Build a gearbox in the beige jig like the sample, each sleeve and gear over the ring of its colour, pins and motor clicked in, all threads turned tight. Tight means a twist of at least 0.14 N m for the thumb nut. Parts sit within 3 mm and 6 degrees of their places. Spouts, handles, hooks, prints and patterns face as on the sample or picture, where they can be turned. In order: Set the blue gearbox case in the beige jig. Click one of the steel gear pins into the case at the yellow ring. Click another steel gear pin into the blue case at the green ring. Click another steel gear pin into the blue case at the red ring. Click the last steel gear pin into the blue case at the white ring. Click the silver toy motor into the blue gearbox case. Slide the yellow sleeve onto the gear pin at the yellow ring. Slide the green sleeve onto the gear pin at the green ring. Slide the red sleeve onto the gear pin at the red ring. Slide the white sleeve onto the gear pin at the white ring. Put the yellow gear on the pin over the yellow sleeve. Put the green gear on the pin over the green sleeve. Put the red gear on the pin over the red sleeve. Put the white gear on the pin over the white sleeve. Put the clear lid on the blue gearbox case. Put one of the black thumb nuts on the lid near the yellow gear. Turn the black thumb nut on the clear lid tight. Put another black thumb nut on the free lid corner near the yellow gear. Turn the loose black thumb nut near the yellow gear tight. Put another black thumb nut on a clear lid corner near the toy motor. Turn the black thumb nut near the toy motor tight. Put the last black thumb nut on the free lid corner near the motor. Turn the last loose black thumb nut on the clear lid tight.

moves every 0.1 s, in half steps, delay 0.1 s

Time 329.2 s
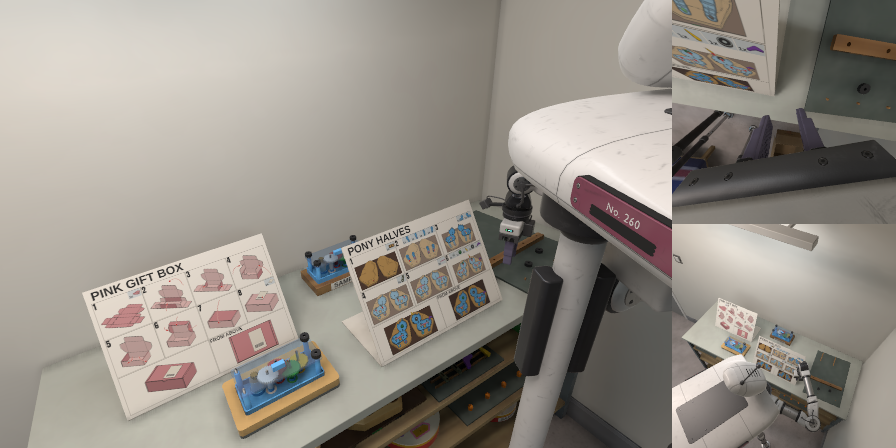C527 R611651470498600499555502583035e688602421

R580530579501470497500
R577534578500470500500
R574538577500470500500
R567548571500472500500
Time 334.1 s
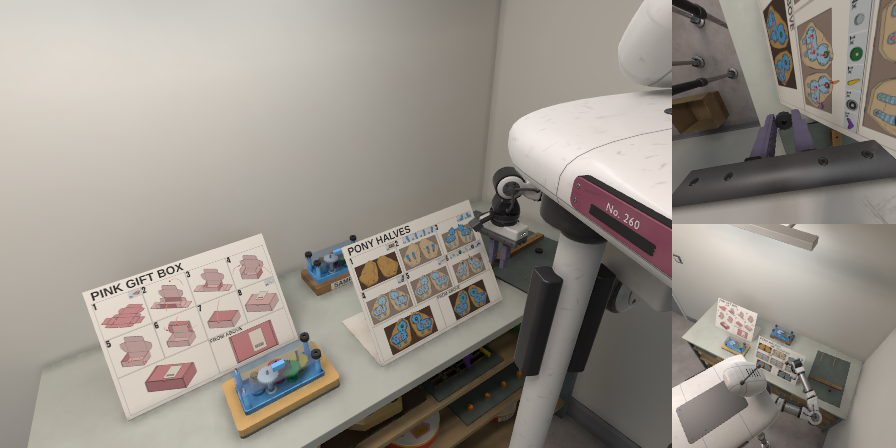C527 R591647456500600500441500581022e677597437

R396468429498452501500
R392472431498452501500e387476596
R390476432500452500500e373478594
R387484435498454501500
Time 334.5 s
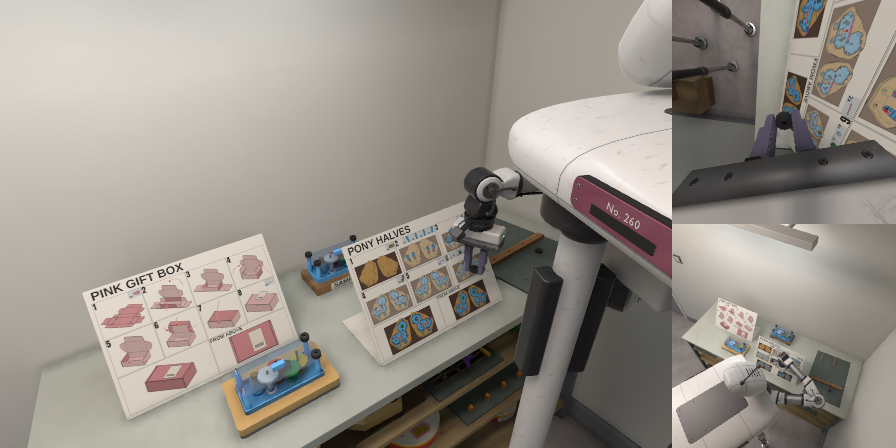C527 R570641441500600499418501557022e655591457

R385488440498454501500
R382496444499452503500
R380502449501452502500
R378512454501454502500
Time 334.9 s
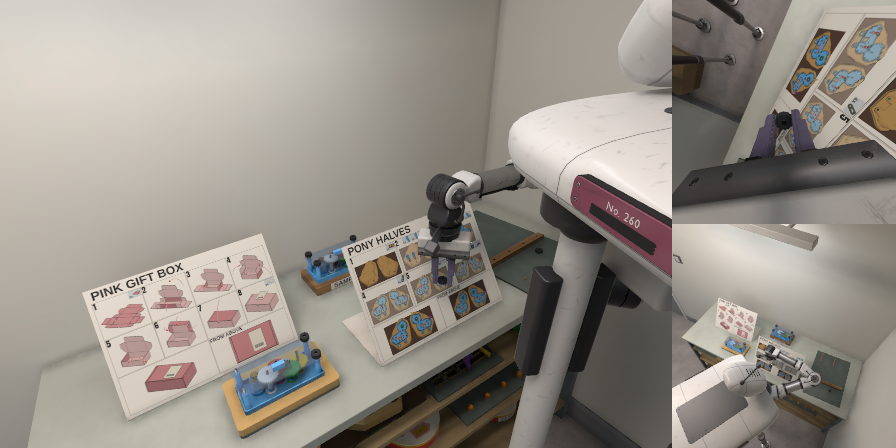C527 R546639429500600499403500525022e623587469

R376518459501454502500
R376520464499452503500
R377520466498452501500
R377520466500454500500e367520479
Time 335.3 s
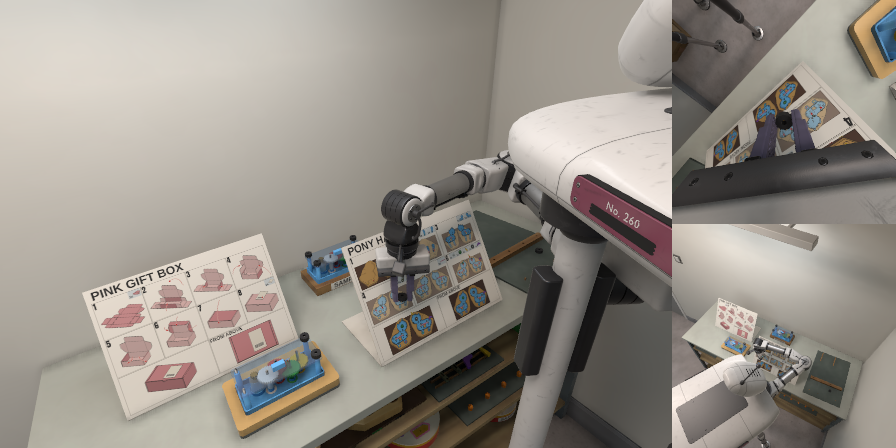C527 R520642420500600499400500492022e592588469

R375518467501454502500
R375516467501452502500
R373514467501452502500
R373512467501454502500
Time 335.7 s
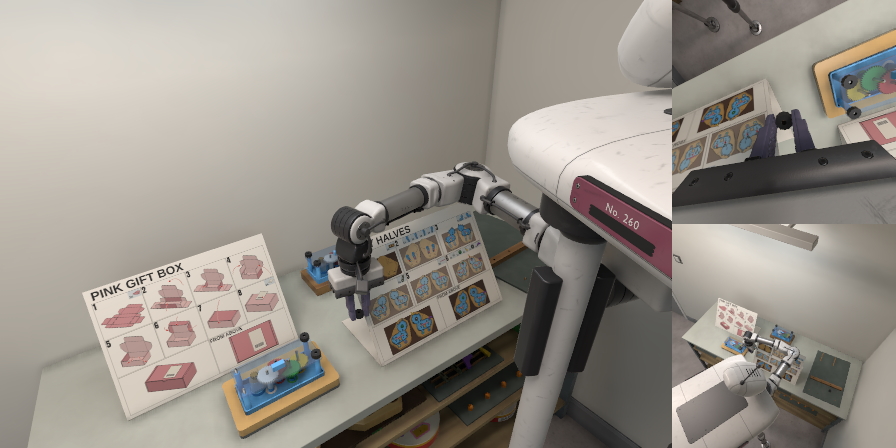C527 R495646413501600499409501459022e566591462

R373510467499454503500
R374506469501454502500
R374504469501452502500
R372500470501452502500
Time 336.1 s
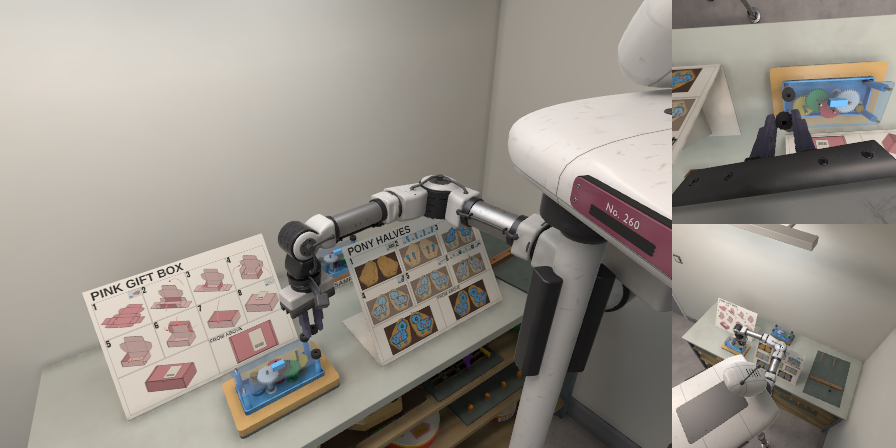C527 R469648405501600499428500431022e545593447

R374500471501454502500
R380504473501456502500
R388510476501458502500
R407520481501464502500
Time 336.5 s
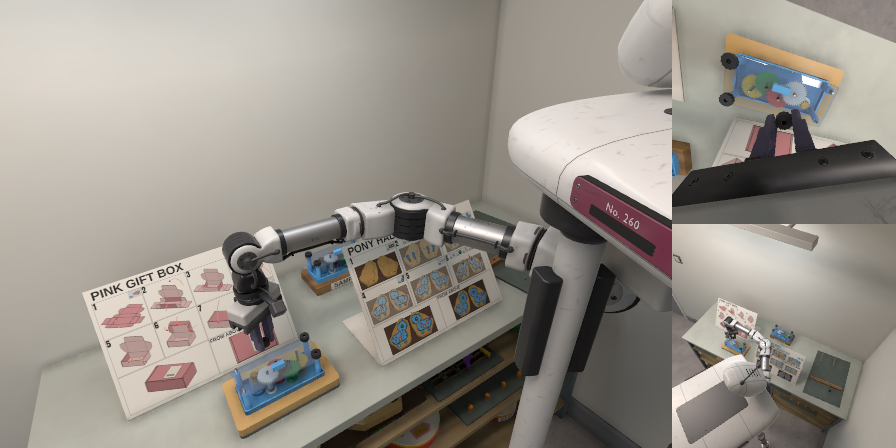C527 R443648398501600498454499411022e527594423

R432530488501472502500
R460534498501482502500
R482530503501490502500
R496522506
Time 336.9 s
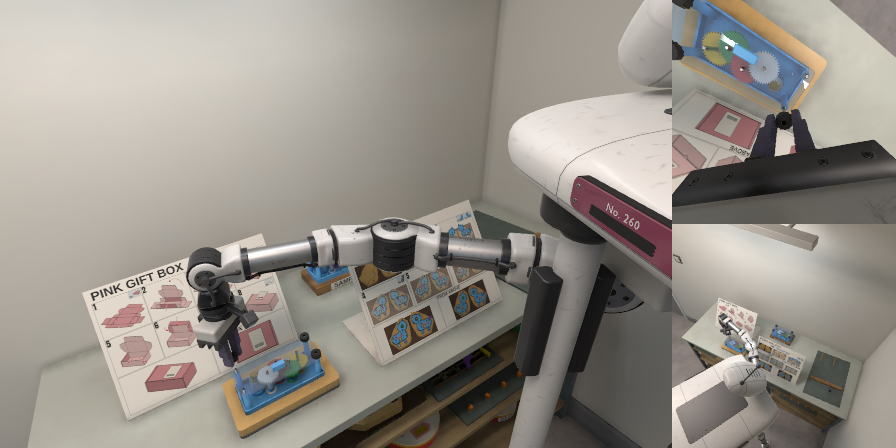C527 R431654395501600499471499404022e520598408

R501518506
R502514504
hold
R500502500
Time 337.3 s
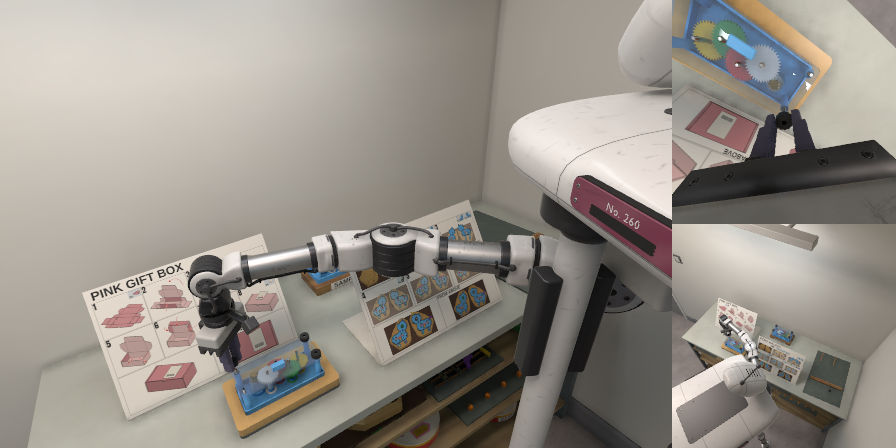C527 R431657396500600499472499404022e521599409

hold
R500502500
hold
hold
hold
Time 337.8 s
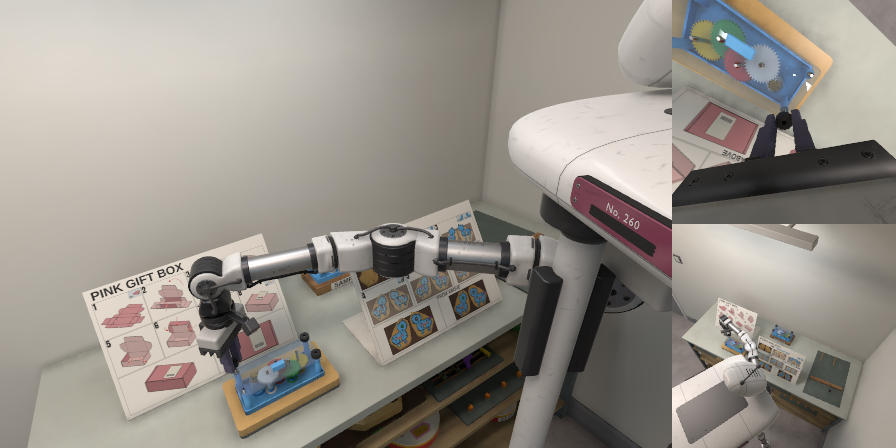C527 R431658396500600499472499404022e520599409

R502502499
R503504497
hold
R502504499
hold
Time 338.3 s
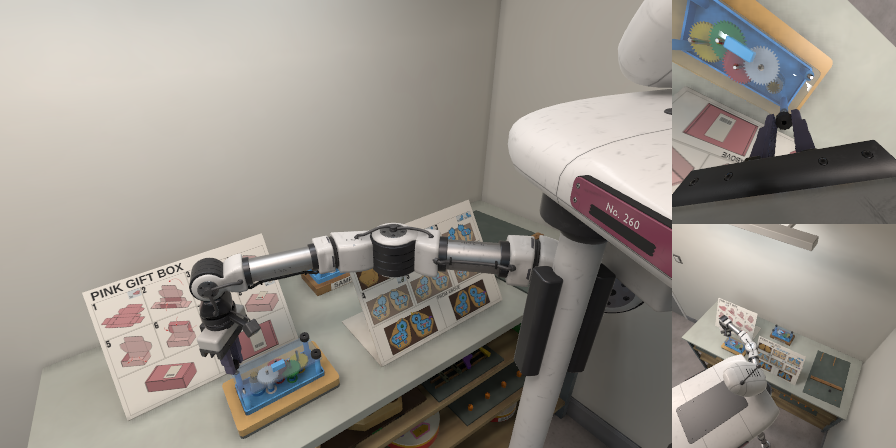C527 R431658395500600499472499404022e521599410

hold
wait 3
R499502498
R499506498
R499508498
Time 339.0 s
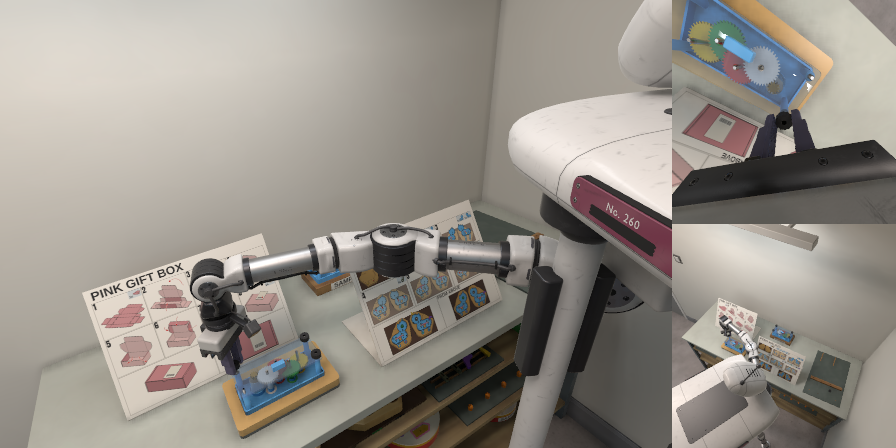C527 R431659395500600499472499404022e521600410

R500508500
R500508500
R500508500
R500506500
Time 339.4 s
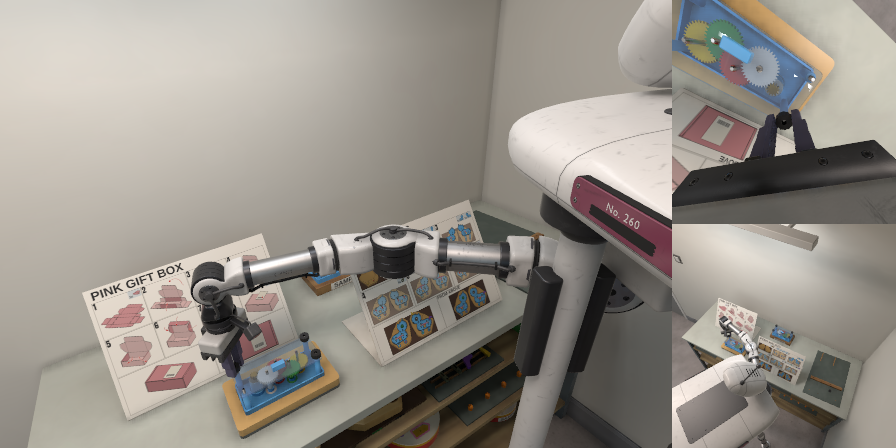C527 R431660395500600499471499404022e521600410

hold
hold
R500504500500544500500
R500504500500588500500
R500504500500608500500
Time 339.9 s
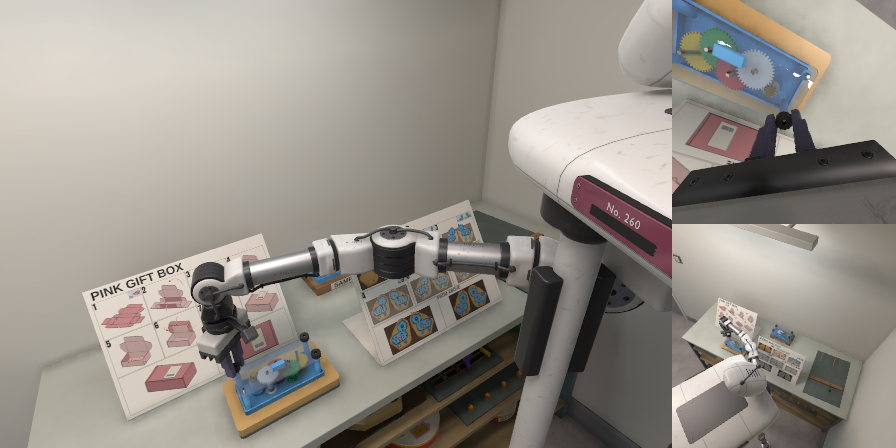C527 R431660395500600499445499417022e521600409

R498504501500610500500
R498504501500612500500
R498504501500612500500
R498504501500612500500
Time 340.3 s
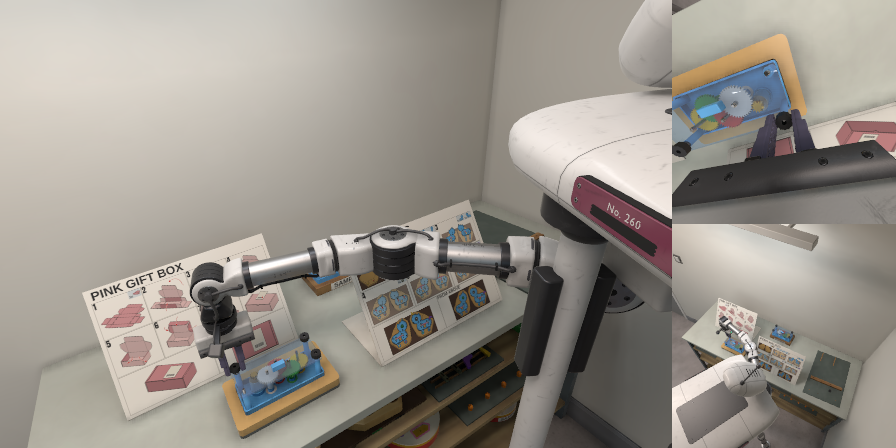C527 R431660395501600499402500480022e520600409

R498504501500612500500
R498504501500612500500
R499504503500612500500
R499504503500610500500
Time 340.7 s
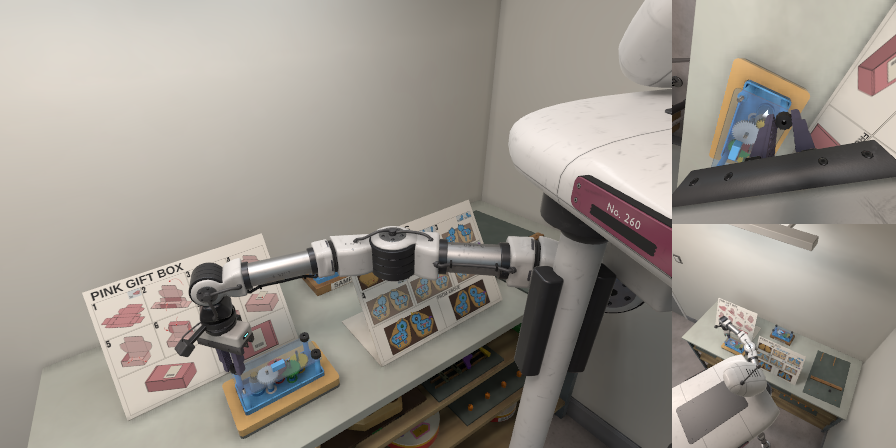C527 R431660395501600499417501555022e520600408

R499504503501610502500
R501504502501612502500
R501504502500612500500
R501504502500612500500
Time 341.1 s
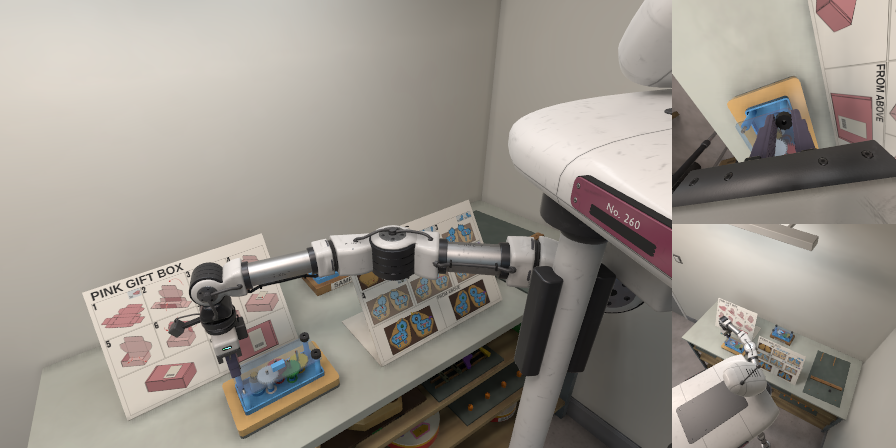C527 R431661395501600499480501598022e520600408

R501504502500612500500
R501504502500612500500
R501504502500612500500
R501504502500612500500
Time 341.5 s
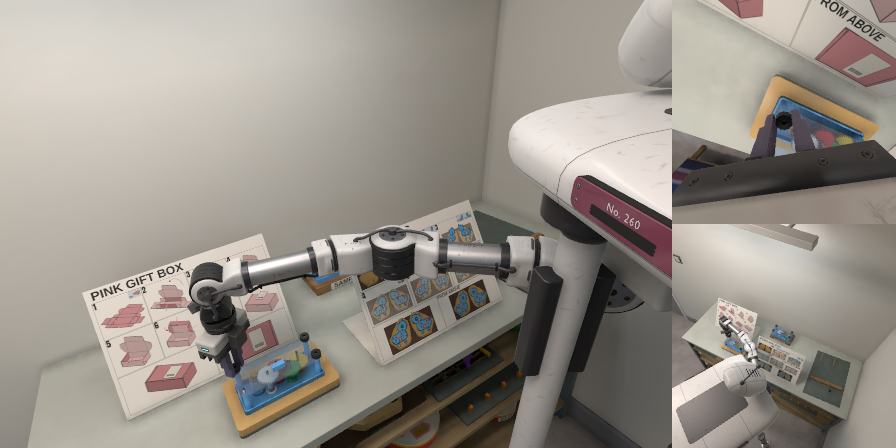C527 R431661395501600499556500583022e520600408

R501504502500612500500
R501504502501610502500
R501504502501610502500
R500504500500612500500
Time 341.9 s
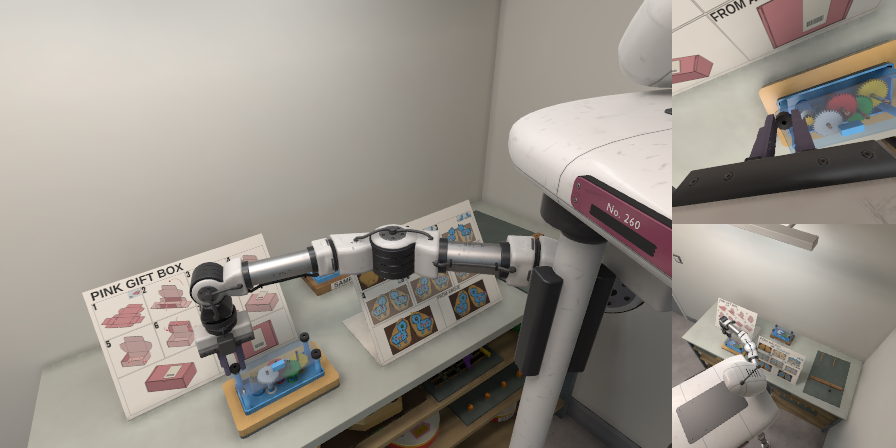C527 R431661396501600499598500519022e520600409

R500504500500612500500
R500504500500612500500
R500504500498612501500
R500504500501612502500
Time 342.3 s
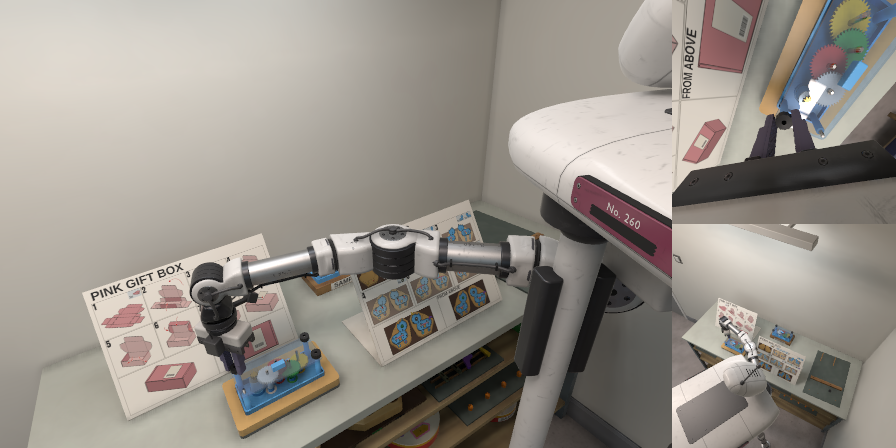C527 R431661395501600499583499444022e520600409

R500504500500604500500
R500504500500568500500
hold
hold
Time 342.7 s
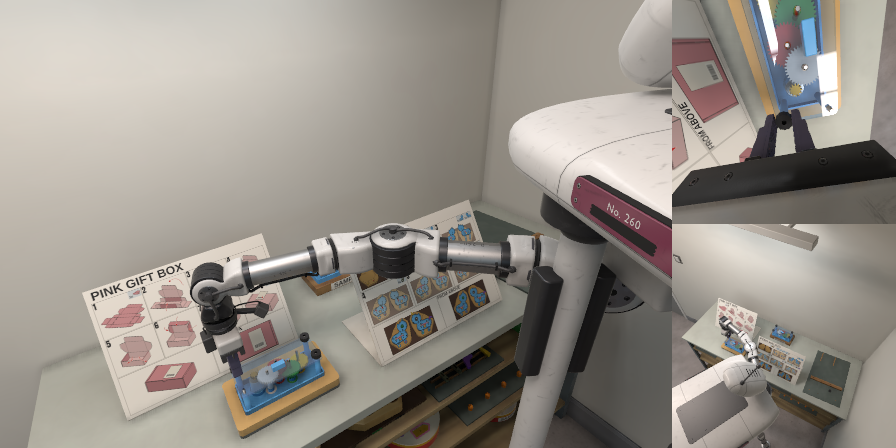C527 R432661395501600499546499411022e520599409

hold
R500504500500500500510
R500504500500500500507
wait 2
R500502500
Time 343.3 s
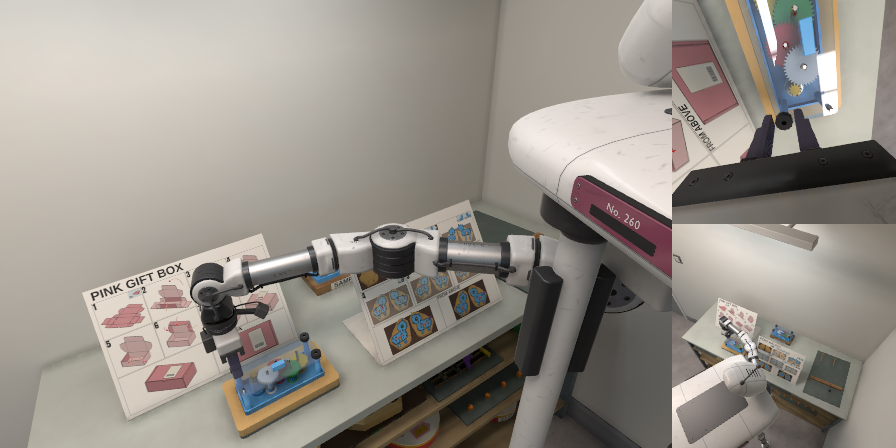C527 R432661395501600499546499411032e520600409

hold
R500498500500476500500
R497500499500432500500
R497500499500400500500
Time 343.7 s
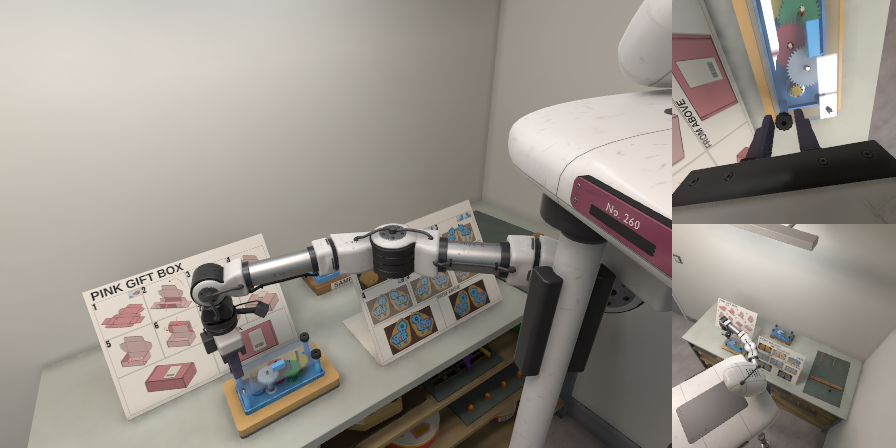C527 R431661395501600499564499423029e520600409

R500500500500388500500
R501500502500386500500
R500500500500384500500
R499500498500384500500
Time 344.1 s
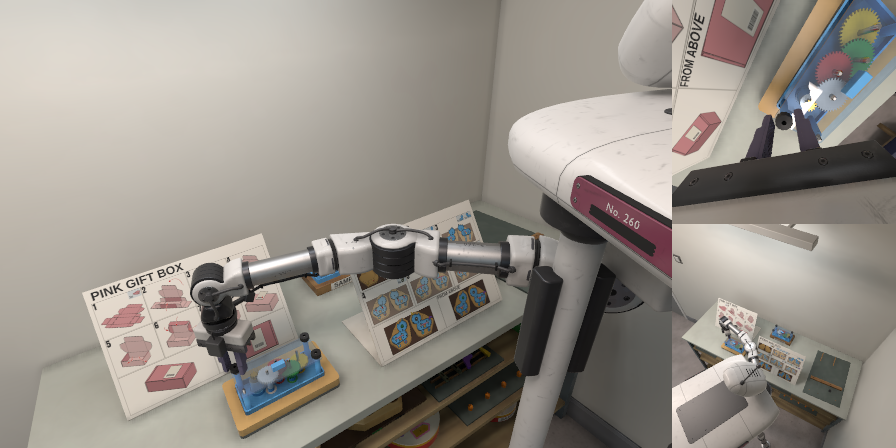C527 R431661395501600499600499493029e520600409

R500500500500384500500
R500500500500386500500
R500500500500386500500
R500500500500386500500
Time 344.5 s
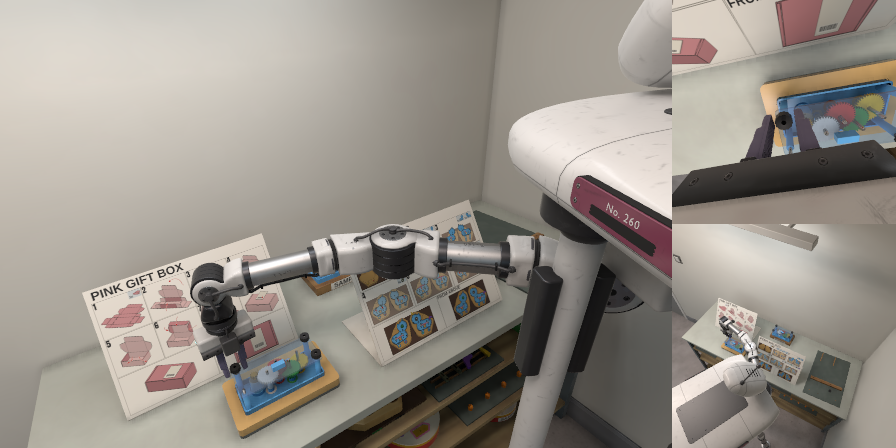C527 R431661395501600499573500568029e520600409

R500500500500386500500
R500500500500384500500
R500500500500384500500
R500500500500386500500
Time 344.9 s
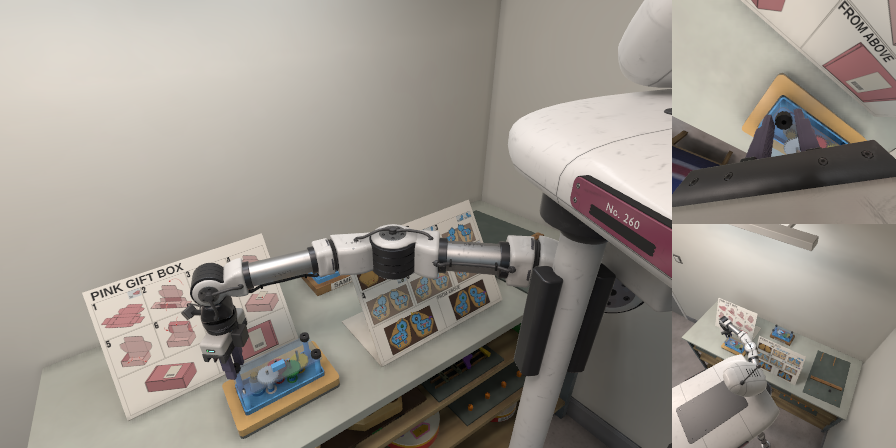C527 R431661395501600499499501600029e520600409

R500498500500386500500
R500498500500386500500
R500500500500384500500
R500500500500384500500
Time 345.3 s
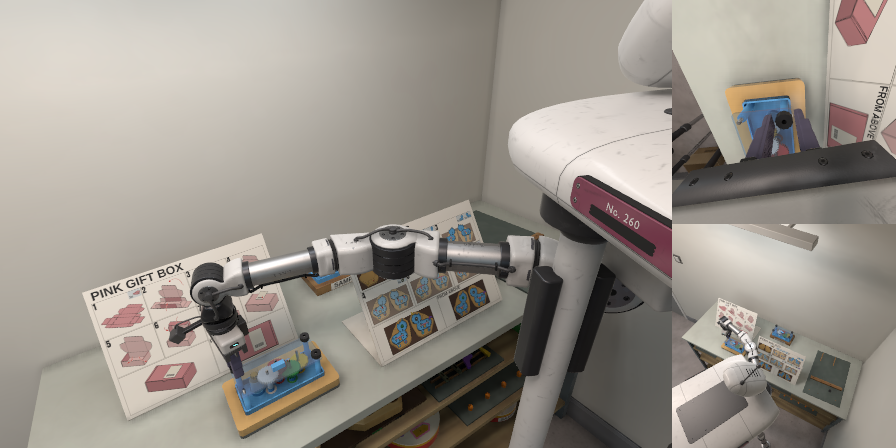C527 R431661395501600499426501567029e520600409

R500500500500386500500
R498500501500386500500
R498500501500386500500
R500500500500386500500
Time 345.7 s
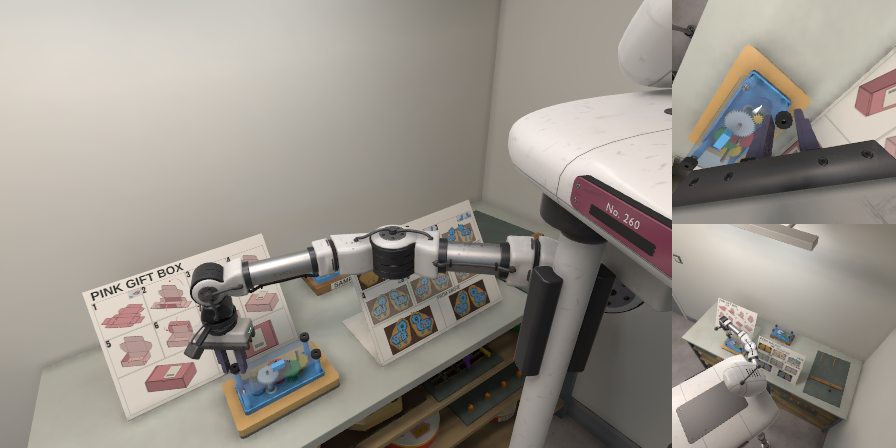C527 R431661395501600499400501492029e520600409

R500500500500386500500
R500500500500384500500
R500500500500384500500
R500500500500386500500
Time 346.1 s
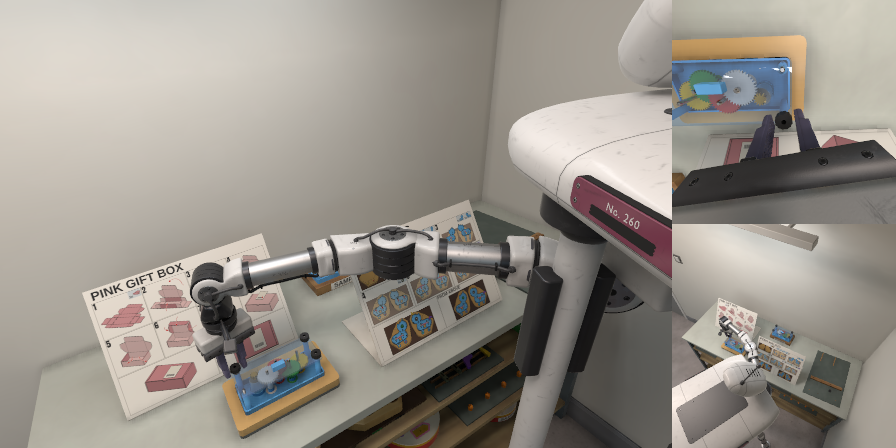C527 R431661395501600499438499421029e520600409

R500500500502386499500
R500500500502410499500
R500500500500452500500
hold
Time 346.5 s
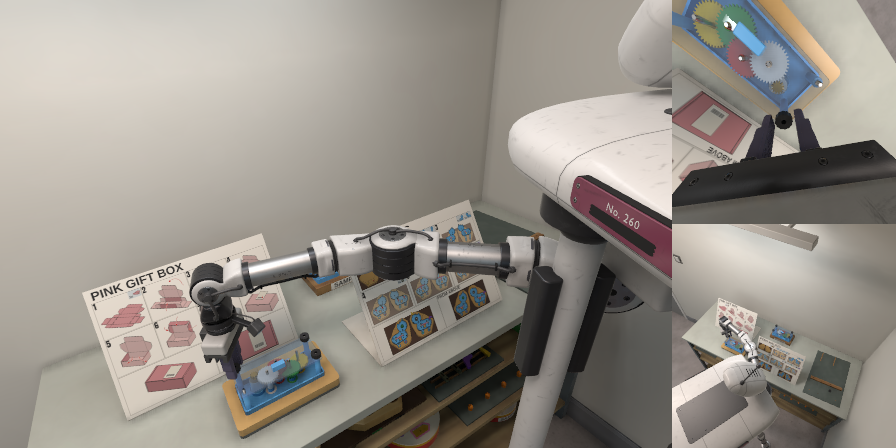C527 R431661395501600499495499400029e520600409

hold
hold
R500500500500502500471
hold
R500500500500500500500
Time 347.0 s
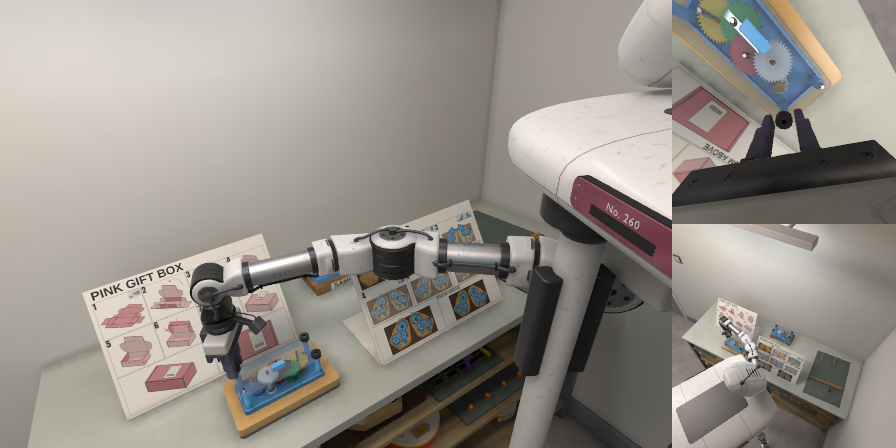C527 R431661395501600499495499400029e520600409

hold
hold
hold
R500500500500524500500
